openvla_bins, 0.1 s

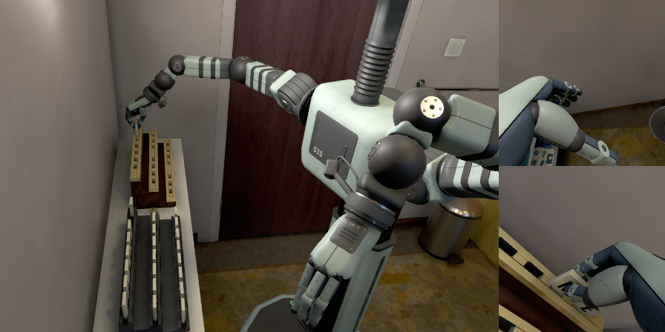R -412 -151 1422, -14 83 54, -98 -5 -18, 4, tips 13 30 104, 20 46 106, 5 47 105, -9 36 47. L 98 170 541, -10 83 55, 66 -36 66, 81, tips 13 10 103, 18 -89 104, 3 -89 105, -11 -90 102. Base. Camera 862, 10 -83 -55

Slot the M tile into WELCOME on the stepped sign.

128 128 128 128 128 128 0 128 128 128 128 128 128 128 128 128 128 128 128 128 128 128 128 128 128 255 128 128 128 128 128 128 128 128 128 128 128 128 128 128 128
